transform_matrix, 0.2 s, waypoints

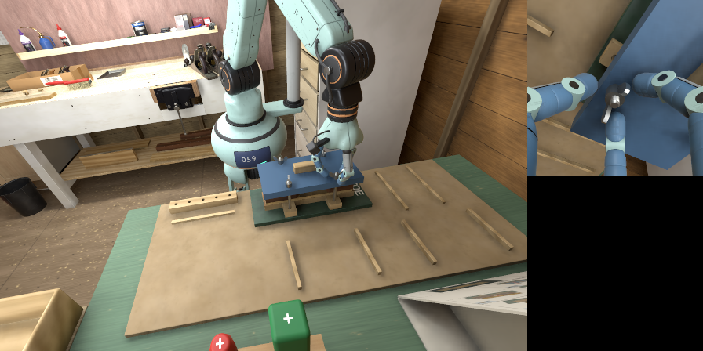R 454 189 137, 0 0 -100, -100 -4 0, 33, tips 0 -25 147, 21 12 147, -21 12 147. Base. Camera 918 -15 522, -79 4 -61, 14 98 -11
matrix: 0.043 -0.999 -0.003 0.454 -0.999 -0.043 0.003 0.189 -0.003 0.003 -1.000 0.137; gripper: 0.033; thumb: 0.000 -0.025 0.147; index: 0.021 0.012 0.147; middle: -0.021 0.012 0.147
base: 0.000 0.000 0.000

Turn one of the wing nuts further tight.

matrix: 0.041 -0.999 -0.001 0.455 -0.999 -0.041 0.004 0.189 -0.004 0.001 -1.000 0.136; gripper: 0.027; thumb: 0.000 -0.020 0.147; index: 0.017 0.010 0.147; middle: -0.017 0.009 0.147
